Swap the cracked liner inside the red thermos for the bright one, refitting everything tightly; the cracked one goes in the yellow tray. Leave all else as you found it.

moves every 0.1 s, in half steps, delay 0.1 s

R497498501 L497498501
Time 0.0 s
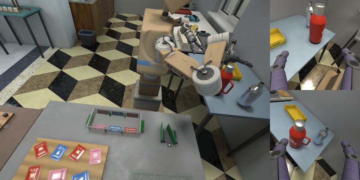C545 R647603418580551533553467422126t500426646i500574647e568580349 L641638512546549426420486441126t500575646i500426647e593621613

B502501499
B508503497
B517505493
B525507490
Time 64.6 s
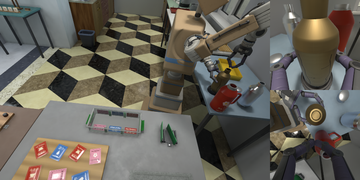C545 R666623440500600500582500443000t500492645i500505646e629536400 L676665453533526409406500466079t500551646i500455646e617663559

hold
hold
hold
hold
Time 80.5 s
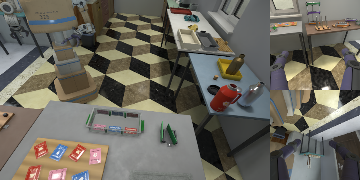C545 R262642547460576550422500438068t500458646i500542646e242557509 L364653542472526408404500529126t500574646i500426646e383661656

hold
hold
R491516496494512499500
R480540487488528497500
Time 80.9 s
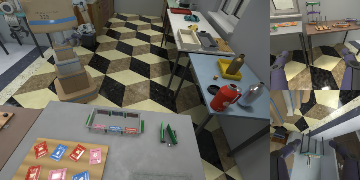C545 R262642547460576550422500438068t500458646i500542646e242557509 L364653542472526408404500529126t500574646i500426646e383661656

R464574478478548495500e403566493
R454598471470564494500e373588506
R449614471467574496500e362606523
R449622478466580498500e366612547
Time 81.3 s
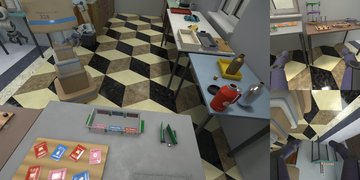C545 R256656542478584550407496465068t500458646i500542646e225569508 L364653542472526408404500529126t500574646i500426646e384661656

R452628486467584501500e376612564
R455630493468588504500e395598576
R458626501470588509500e423572571 Le501500498
R459630508471592511500e449552558
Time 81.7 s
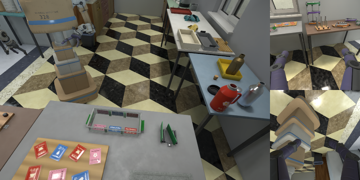C545 R247682538502593537403494522068t500458646i500542646e201590520 L364652542472526408404500529126t500574646i500426646e384661656

R460628517474592515500e474538535
R463632525478594516500e497548512
R469626532482592516500e515566500
R473626538485592515500e528584497
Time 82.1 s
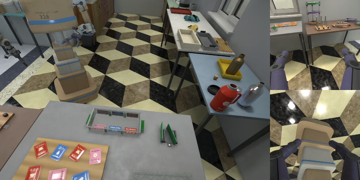C545 R239710541509598517437493577068t500458646i500542646e195601527 L364653542472526408404500529126t500574646i500426646e384661656

R475626542487592516500e539600500
R478620541487586514500e545604507
R485594535489570510500
R491566526492550508500
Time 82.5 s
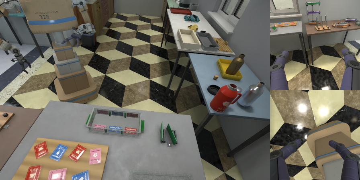C545 R233736548503600504495496600068t500458646i500542646e202619526 L364653542472526408404500529126t500574646i500426646e384661656

R496532514496526505500
hold
hold
hold
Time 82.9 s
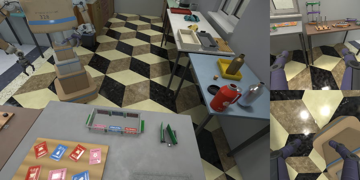C545 R232745551500600500519500598068t500458646i500542646e206628529 L364653542472526408404500529126t500574646i500426646e384661656

hold
R503498499504476495500
R505498493508450492500
R507496490512424488500
R510496487513408486500e506488487
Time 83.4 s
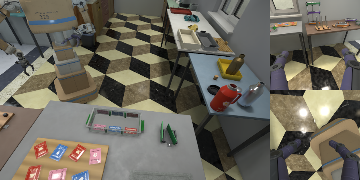C545 R232745551502600503502497600068t500458646i500542646e206627528 L364653542472526408404500529126t500574646i500426646e384661656

R510496487513398484500
R512496488515398485500e516494483
R515496487516398483500
R513496486515400485500
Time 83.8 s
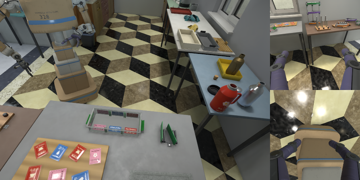C545 R234745548507598516438491578068t500458646i500542646e208625524 L364653542472526408404500529126t500574646i500426646e383661656

R513496486515398485500e539506475
R513496486515398485500
R511498490513412486500
R508498491509432489500e534510486
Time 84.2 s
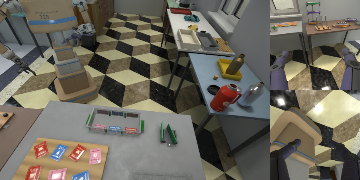C545 R237744545500595531401497510068t500458646i500542646e218626518 L364653542472526408404500529126t500574646i500426646e383661656

R506498496505462493500e517508496
R502496501503486499500
hold
hold
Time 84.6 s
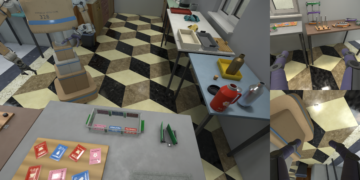C545 R238744544496594534401501486068t500458646i500542646e220627518 L364653542472526408404500529126t500574646i500426646e383661656

R501498503
R501502503 L501502503
R501508503e497512503 L501508503e507510499
R499514502e495520502 L501514503e510518498
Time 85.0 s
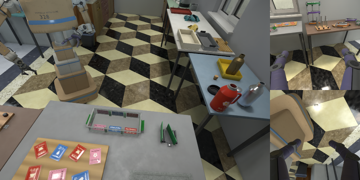C545 R238745544496594534401500487068t500458646i500542646e220627518 L364653542472526408404500529126t500574646i500426646e383661657

R499520502e493526501 L501522503e512526498
R501526503e496530500 L501526503e507530499
R501534503e497540501 L499534502e507536499
R499540502e497544501 L499540502e506540501
